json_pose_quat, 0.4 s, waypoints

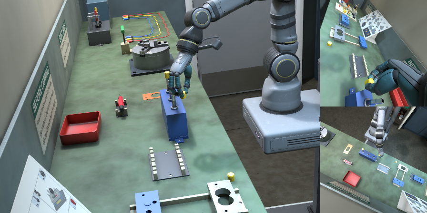R 422 214 163, 0 1 -100, 75 66 1, 8, tips 13 27 104, 19 48 105, 3 47 105. Base. Camera 530 1400 685, -3 -90 -42, -99 8 -11
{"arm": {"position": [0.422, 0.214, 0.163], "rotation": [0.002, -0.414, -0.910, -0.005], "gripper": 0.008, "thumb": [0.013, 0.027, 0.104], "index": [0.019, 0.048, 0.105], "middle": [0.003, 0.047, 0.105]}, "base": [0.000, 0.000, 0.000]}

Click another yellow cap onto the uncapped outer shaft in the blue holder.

{"arm": {"position": [0.446, 0.165, 0.189], "rotation": [0.000, -0.543, -0.840, -0.002], "gripper": 0.000, "thumb": [0.015, 0.044, 0.098], "index": [0.017, 0.036, 0.100], "middle": [0.003, 0.041, 0.102]}}
